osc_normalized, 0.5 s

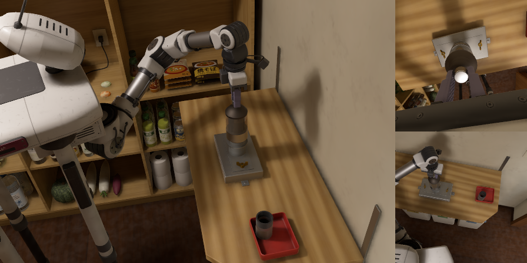R 646 -171 256, 0 0 -100, -32 -95 0, 25. Base. Camera 143 -1059 1007, 29 70 -65, 89 -44 -8

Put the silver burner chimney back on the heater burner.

[-0.005, 0.000, -0.135, 0.000, 0.000, 0.000, 0.98, 0.000, 0.000, 0.000]
